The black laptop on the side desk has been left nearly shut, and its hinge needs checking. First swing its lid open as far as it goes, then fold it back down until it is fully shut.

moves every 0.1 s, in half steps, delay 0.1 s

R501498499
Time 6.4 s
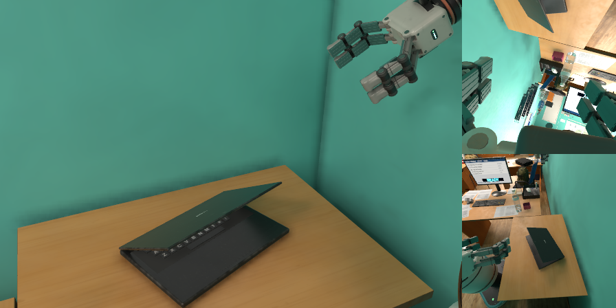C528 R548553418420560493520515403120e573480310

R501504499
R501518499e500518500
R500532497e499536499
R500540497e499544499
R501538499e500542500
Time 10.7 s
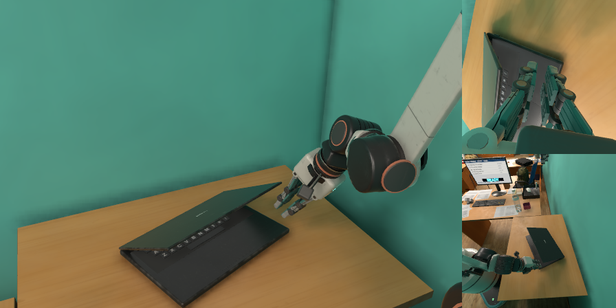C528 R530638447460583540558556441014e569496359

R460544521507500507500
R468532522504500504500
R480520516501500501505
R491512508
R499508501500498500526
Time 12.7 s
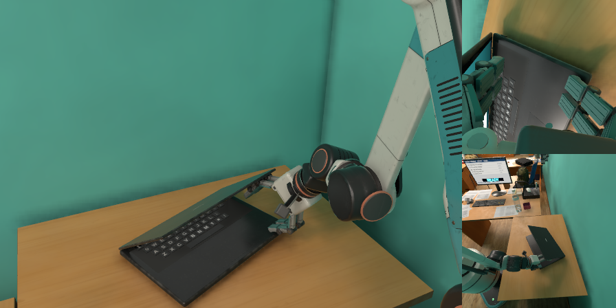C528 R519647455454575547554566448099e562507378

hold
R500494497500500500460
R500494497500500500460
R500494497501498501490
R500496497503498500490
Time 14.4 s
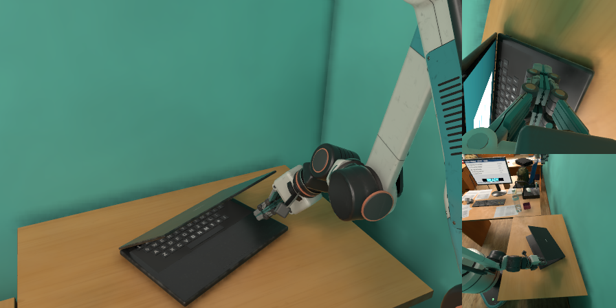C528 R519647455453574547553567448000e562506378

R476516528500496500500
R478514523
R482510519501498501500
R487506512
R493506507501500501500
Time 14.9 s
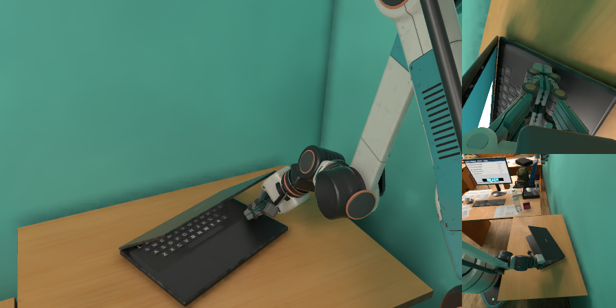C528 R513651462451574546554567449000e559511384

R496508501500500500500
R497508500490500490500
R496512501481500480500
R494516503477500475500
R494520503473500471500
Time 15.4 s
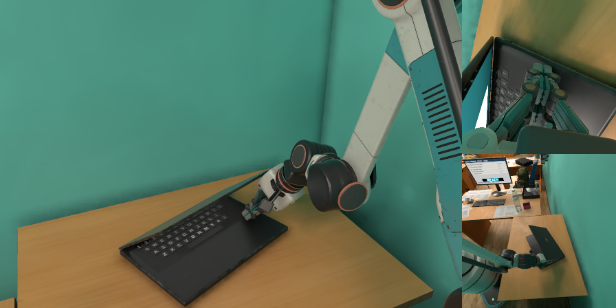C528 R512652463456580541558560445000e557511384

R493520504470500468500
R493522504469500466500
R493522504469500466500
R493522504469500466500
R496524501469500466500
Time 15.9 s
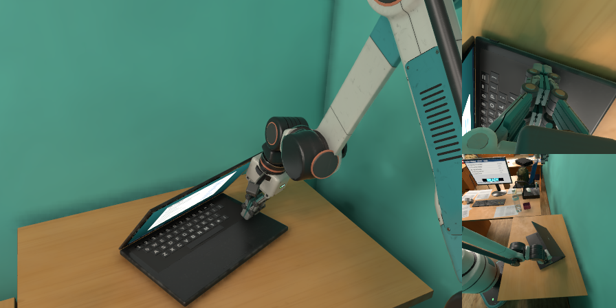C528 R511652464476594523568534435000e554510381

R499524499469500466500
R506526492477500475500
R516526482486500485500
R525528474
R528528471
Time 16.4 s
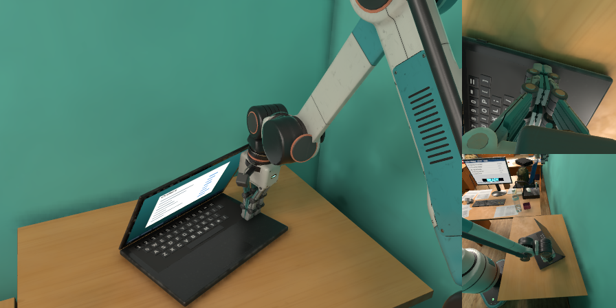C528 R511652464489599511571515432000e551512382

R523528478
R518528484
hold
hold
R511508495503500503500
R508492506512500513500
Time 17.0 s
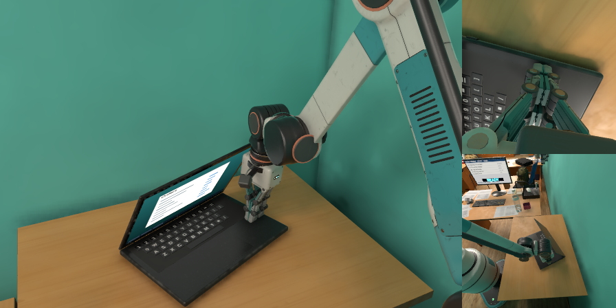C528 R513652462490599509571513431000e552511381

R502484534519500520500
R497480558523500522500
R495488573526500525500
R490494578526500528500
R486500570525500526500
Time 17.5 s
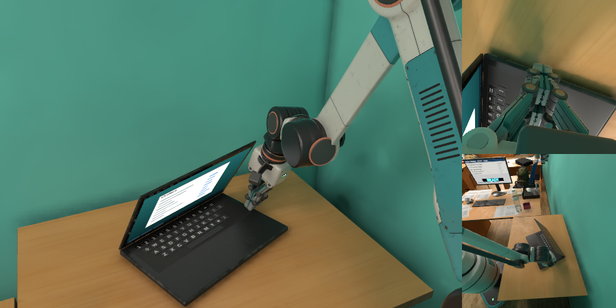C528 R513650473473592526567538436000e556511382

R481504559525500523500
R480512540519500518500
R482516522512500513500
R489514505507500507500
R496508493
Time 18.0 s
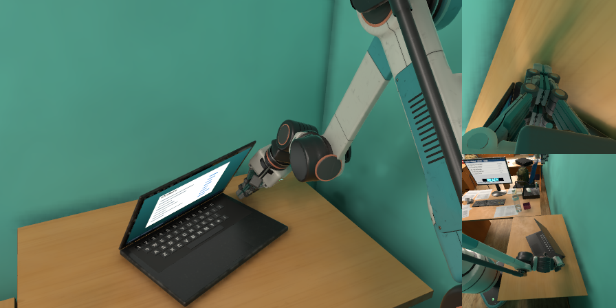C528 R508653487456579542557561445000e556518392

R504504477
R507500469
R508496465
R507494463
R504488475
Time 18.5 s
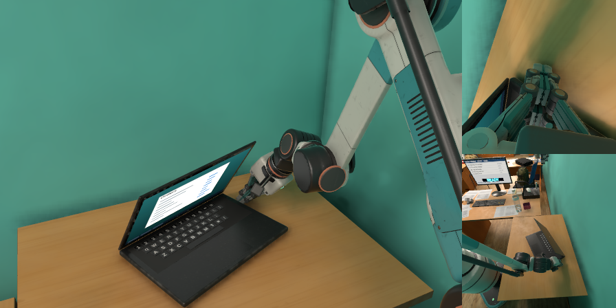C528 R509655483456578544556562446000e556518392

R500480486
R496474484
R494472479497498500500
R495480480
hold
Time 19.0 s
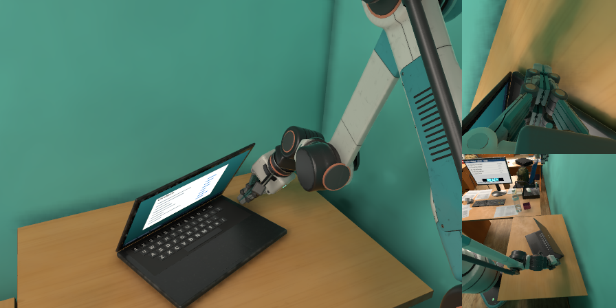C528 R509650478456579543557562446000e557514387

R500498500
R500496500
R499496499
R489498497500502500500
R477500496499502499500
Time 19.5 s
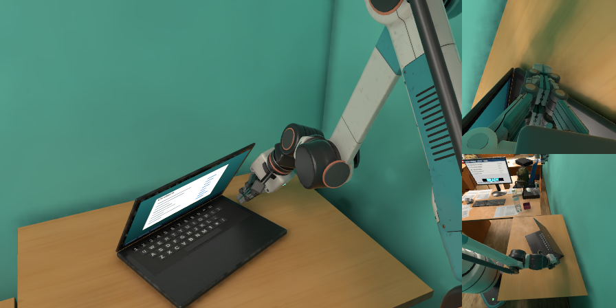C528 R509650478456579542557561445000e557513386

R476502501
R477506505
R487508504
R496508501500500497500
R499508501495496489500
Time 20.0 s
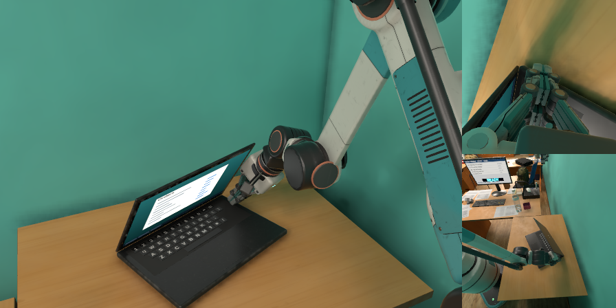C528 R503652479457580542557560444000e554515387

R494512503488492476500
R493516504487492468500
R491520505488492464500
R491520505487490457500
R490522507487488454500
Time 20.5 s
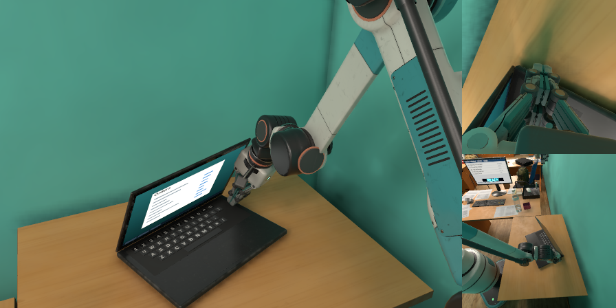C528 R502652479469589533569545443000e551515386

R490522507489488453500
R490524507490488452500
R490524507490488452500
R488526508490486452500
R488526508492486450500
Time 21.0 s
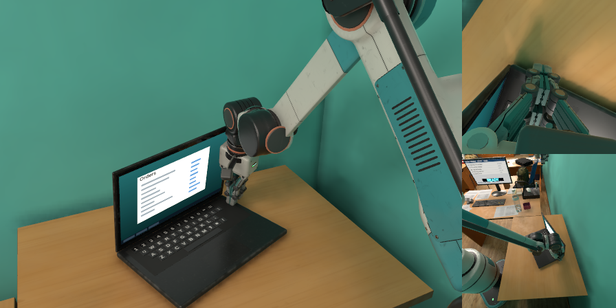C528 R501651480495598521583515446000e544518387

R488524508492484453500
R488524508490482454500
R488524508489482456500
R488526508487482457500
R490528507486482459500
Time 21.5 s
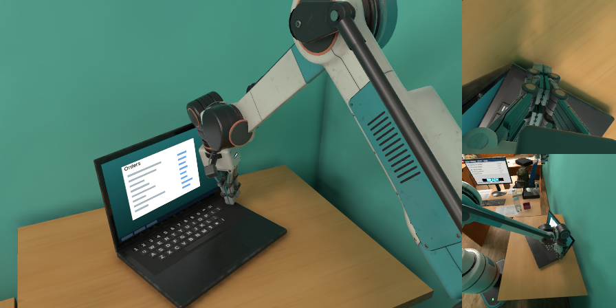C528 R499651481525596512588483457000e534527391

R490530507483482458500
R490532507481482460500
R491532505479482463500
R493534507478482465500
R494534505480484470500
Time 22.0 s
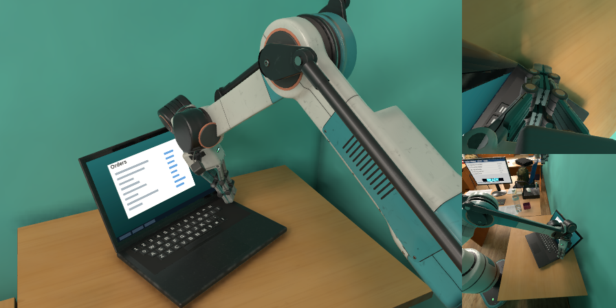C528 R497651482549587501584453474000e525541397

R497536503485486475500
R499534501492490483500
hold
hold
R501514499
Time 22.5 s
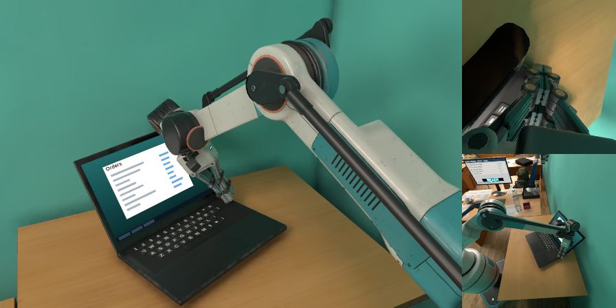C528 R496651483557582495581443486000e522549400

R499494496500498489510
R483466491503506497500
R466438488505512506519
R457428486508518514500
R457430483509522522510
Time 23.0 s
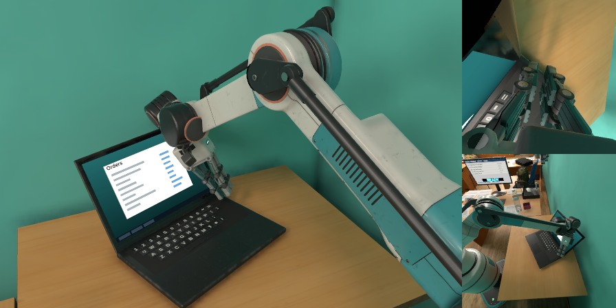C528 R492645481553584495582447480019e523543396

R457432483509522524500
R455436484510522526511
R454438483512522527500
R454438483512522527511
R452438484512522527500
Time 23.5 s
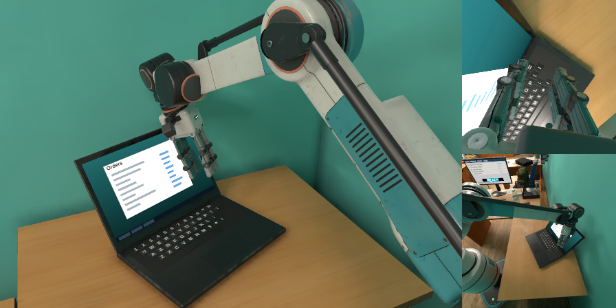C528 R479628478532595495586469458039e527530389

R451438486510522529511
R449438487512520530500
R448440488513520529511
R444442490513522529500
R438448495513520529507
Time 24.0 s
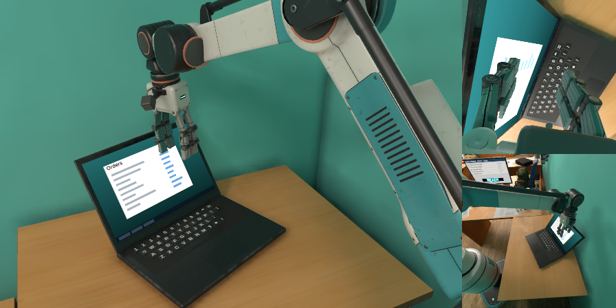C528 R465612475506600502580496440069e533519380

R428466505513514526500
R422490513513508523500
R437530515511504515500
R463560513507502507500
R481564509
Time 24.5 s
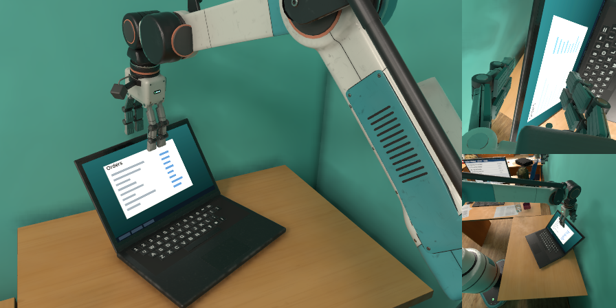C528 R446608477487598513571519432076e531518378

R493548504
R500524500
hold
hold
R500496497500500500460
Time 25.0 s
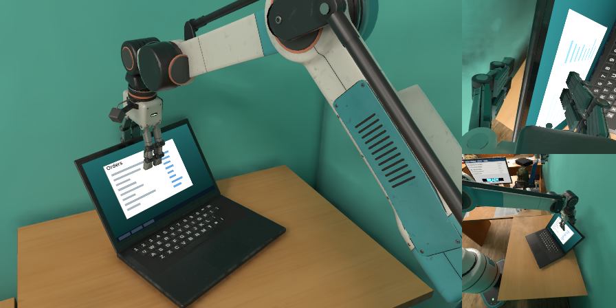C528 R444619479486598515570521432076e528522381

R500496497500500500460
R500496497500500500460
R501496499501500501460
R499500501501500501490
R496504501503502503490
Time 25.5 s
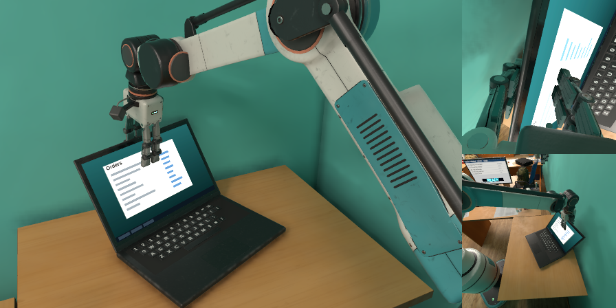C528 R444618478487598513571518432049e528523381

R497502500505502506490
R507490490505502506490
R519476479505502506490
R538462462505502506490
R557450444
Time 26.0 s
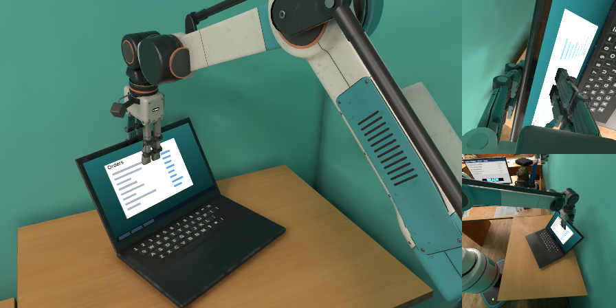C528 R447615476488598512571517432040e529521380

R570456432
R576468426
R579484423
R580498422503502503500
R572506430511502512500
